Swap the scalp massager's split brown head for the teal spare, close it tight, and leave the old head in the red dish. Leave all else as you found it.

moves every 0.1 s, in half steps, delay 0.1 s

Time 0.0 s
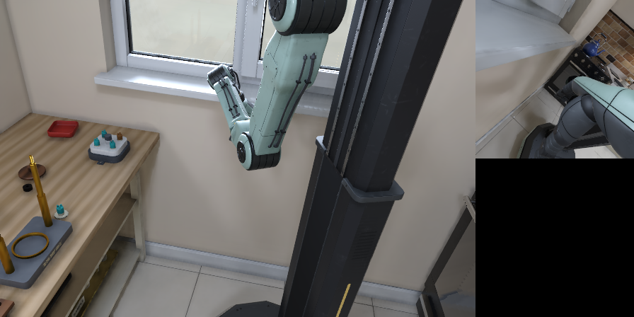C534 R525676544500600501600500501115t519487648i527625649m505626650r484626645e524634459

hold
Rm500498500
Ri497500500m500477498r500488501
Ri495500500m501448482r500451492
Ri494500499m502437455r502431465
Ri495500499m502457451r503444438
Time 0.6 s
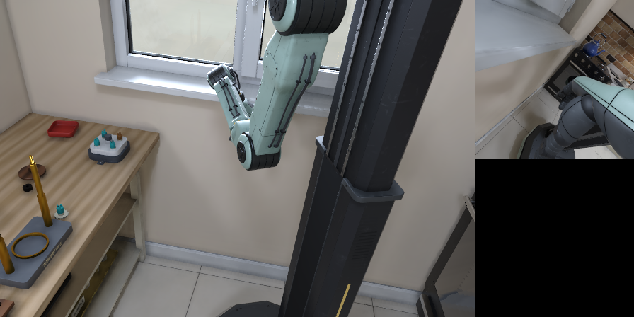C534 R525676544500600501600500501097t519487648i523624649m506582638r483588642e524634459

Rm502483467r504476447
hold
Rm500499492
hold
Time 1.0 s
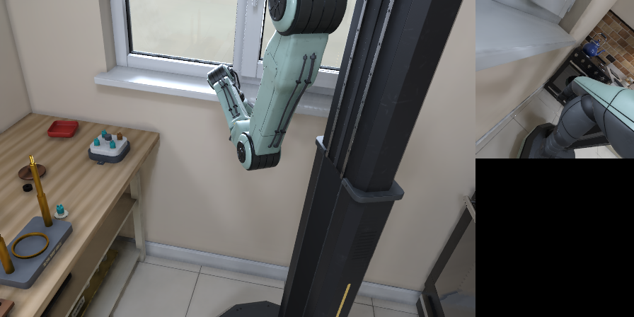C534 R525676544500600501600500501080t520487647i520620650m508553595r487549581e524634459

B500500498
B502500495
B503500489
B504500483
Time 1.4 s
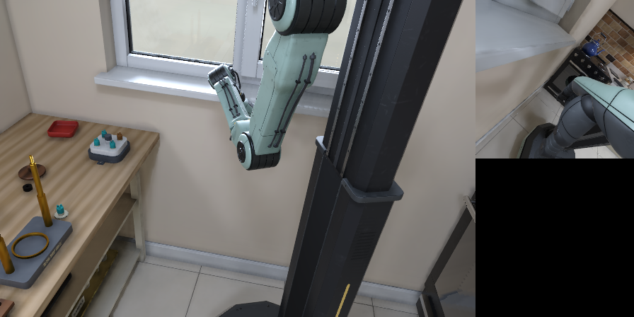C534 R526676544500600501600500500080t520487647i520620650m508553590r487549580e523634459

B506500477
B508500473
R500500500 B509500468
R500500500 B510500462
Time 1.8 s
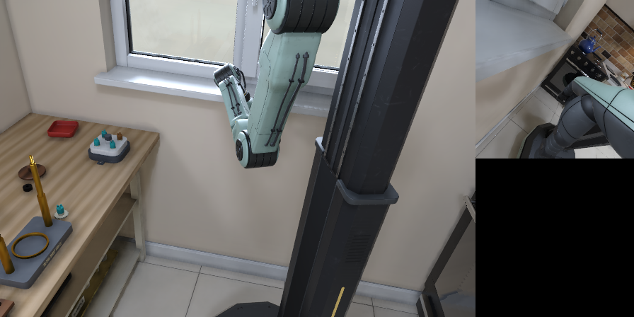C534 R531676545500600501600500493080t520487647i520620650m508553590r487549580e522634461

B512500458
B513499454
R500500500 B514499450
B515499447
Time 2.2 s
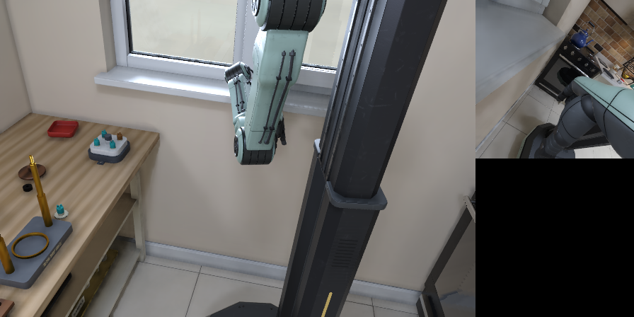C534 R542676546500600501597500477080t520487647i520620650m508553590r487549580e520634465

B516499443
B516499440
B517499438
B518499436
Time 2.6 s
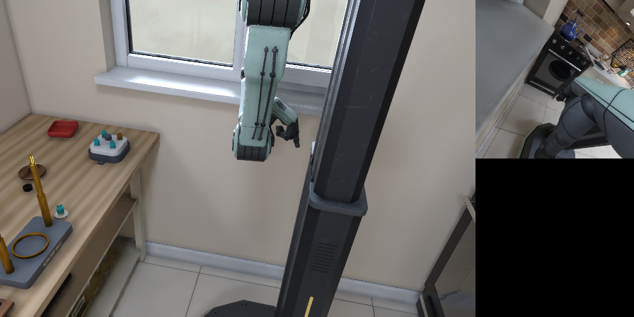C534 R553676546500600501593500462080t520487647i520620650m508553590r487549580e519634468

B518499434
R500500500 B519499433
B519499432
B519499431
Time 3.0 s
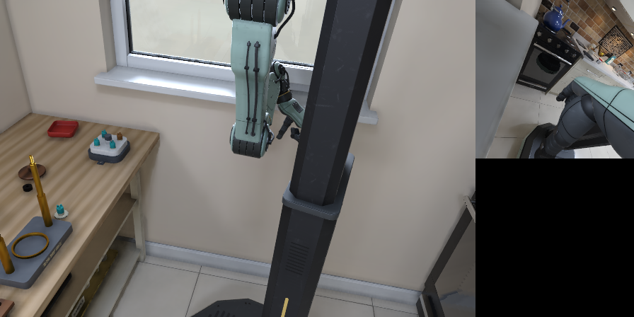C534 R568676543500600500583500444080t520487647i520620650m508553590r487549580e518634473

B519499431
B519499431
B518499433
B518499435
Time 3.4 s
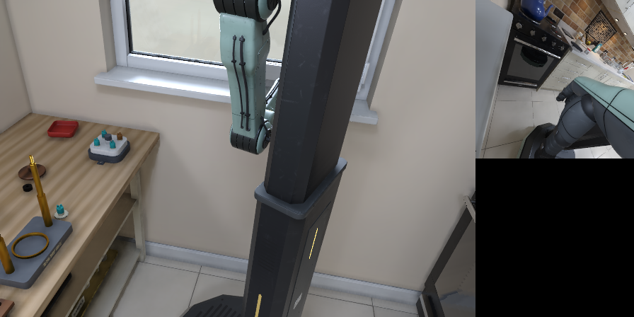C534 R582676536500600500569500428080t520487647i520620650m508553590r487549580e518634479

B518499436
B517499438
B516499441
B516499444
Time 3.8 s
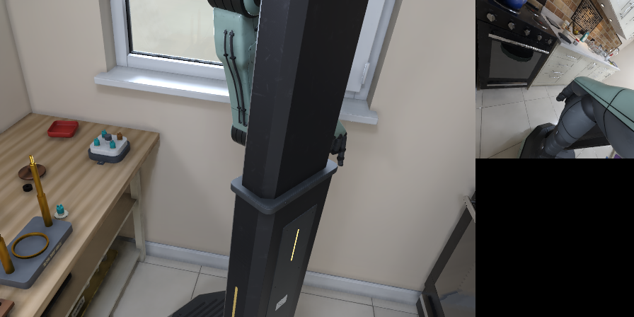C534 R593676528500600500554500416080t520487647i520620650m508553590r487549580e520634484

B515499448
B514499451
B512499456
B511499460
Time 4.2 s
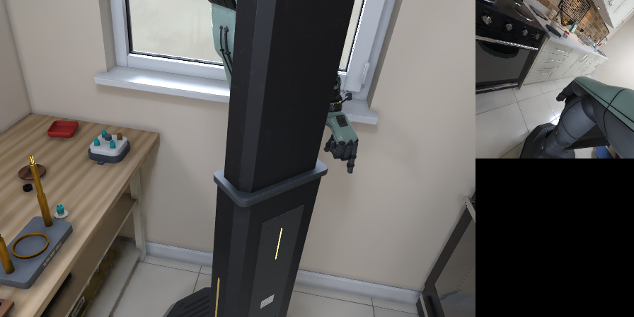C534 R601676519500600500538500407080t520487647i520620650m508553590r487549580e522634489

B510499465
B509499469
B507499474
B506499480
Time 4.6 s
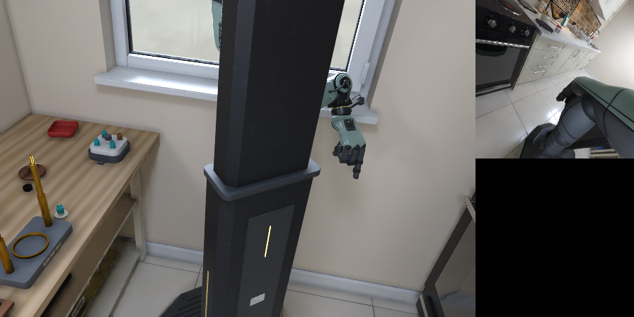C534 R605676513500600500529500404080t520487647i520620650m508553590r487549580e524634491

B504499485
R498500502 B503499490
hold
hold
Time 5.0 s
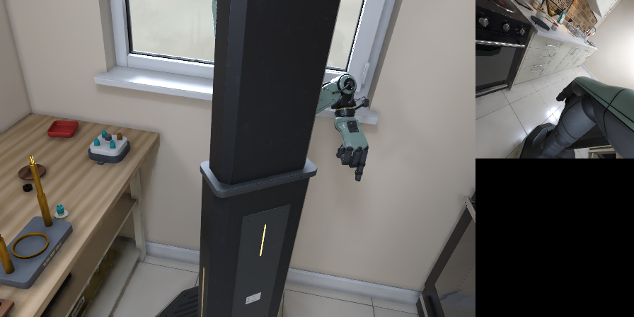C534 R606676511500600500525500403080t520487647i520620650m508553590r487549580e524634492

hold
hold
B500500500 E504501
E522504
E551509
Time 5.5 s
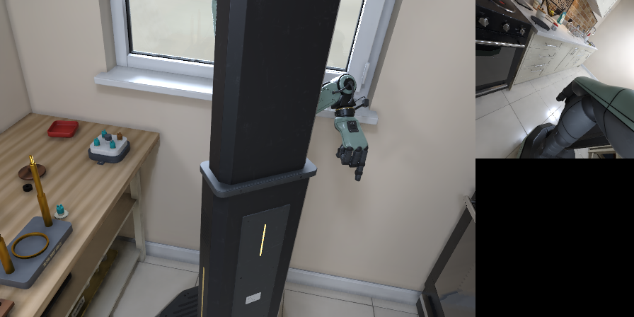C534 R606676512501600500526500403080t520487647i520620650m508553590r487549580e524634492

E584514
E613519
E634523
E645525
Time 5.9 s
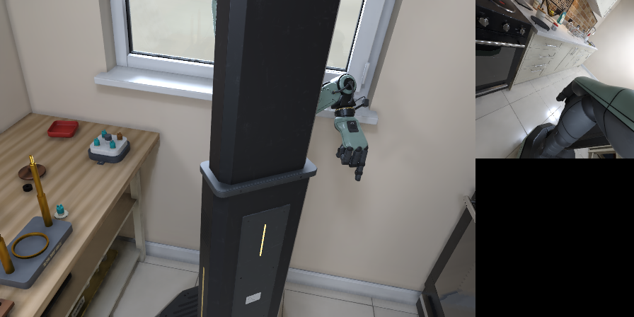C534 R606676512501600500526500403080t520487647i520620650m508553590r487549580e524634492

E645525
E634524
E612520
E582514
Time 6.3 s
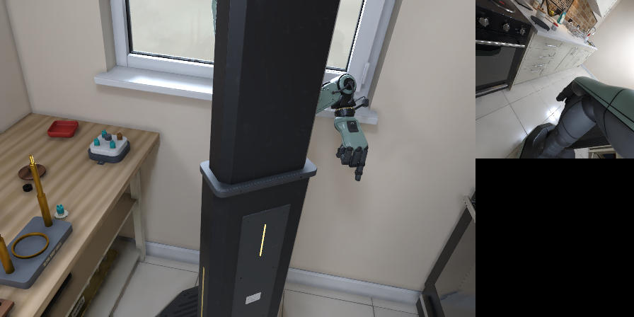C534 R606676512501600500526500403080t520487647i520620650m508553590r487549580e524634492

E547508
hold
hold
hold
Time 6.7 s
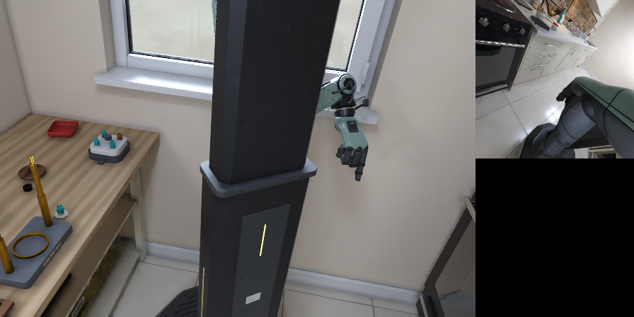C534 R606676512501600500526500403080t520487647i520620650m508553590r487549580e524634492

hold
hold
hold
R489498509499496494500t500502501i500499500
R476494522495490489500t500505501i500496500
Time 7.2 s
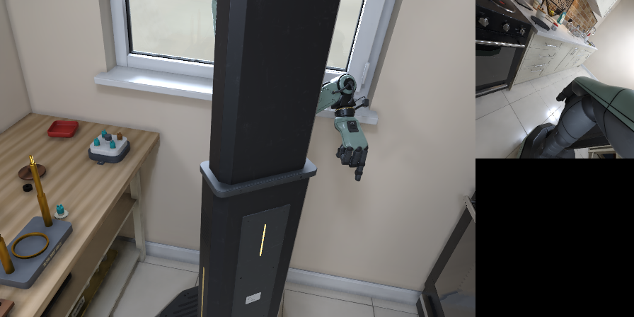C534 R606676512502600500527499404079t520487648i520618650m508553590r487549580e523634492

R454490540493482481500t500508501i500494499
R438482555490472476500t500510501i500495499
R430478561489466474500t500509500i500496498
R427476560488462477500t500506499i500495499
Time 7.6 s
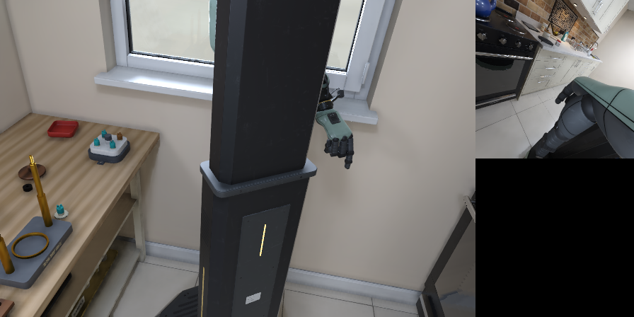C534 R596673522517598494541488410064t520498650i520610651m508553590r487549580e514636490

R425474557486460478500t500506499i500493500
R424472555486460481500t500508500i500491500
R422472553487458482500t500510500i500490500
R422472549485458483500t500510500i500490500
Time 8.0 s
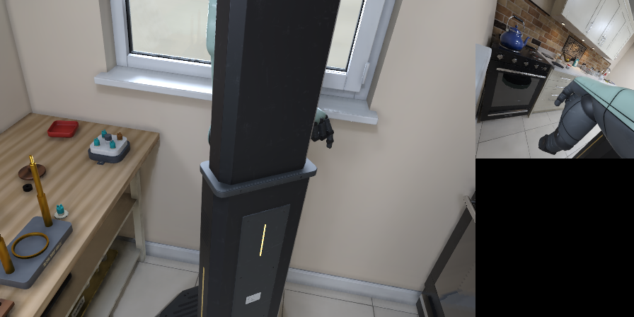C534 R580666534535593491562470428050t520507649i520600650m508553590r487549580e503638482

R421472547483458485500t500510500i500490500
R420472546482458486500t500510500i500489500
R418474542480458487500t500510500i500489500
R417476540480458487500t500510500i500495500
